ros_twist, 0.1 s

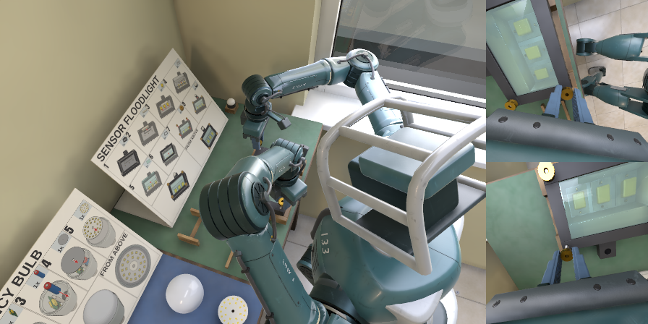R 439 -215 861, 0 0 -100, -20 98 0, 21. L 281 -78 860, 0 0 -100, -96 29 0, 21. Base. Camera 77 351 1721, 34 -46 -82, -84 -54 -5

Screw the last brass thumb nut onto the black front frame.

right_twist: {linear: {x: -0.013, y: -0.001, z: -0.006}, angular: {x: 0.00, y: 0.00, z: 0.00}}
right_gripper: {position: 0.017}
left_twist: {linear: {x: 0.004, y: 0.016, z: -0.007}, angular: {x: 0.00, y: 0.00, z: 0.00}}
left_gripper: {position: 0.017}
cmd_vel: {linear: {x: 0.000, y: 0.000}, angular: {z: 0.00}}
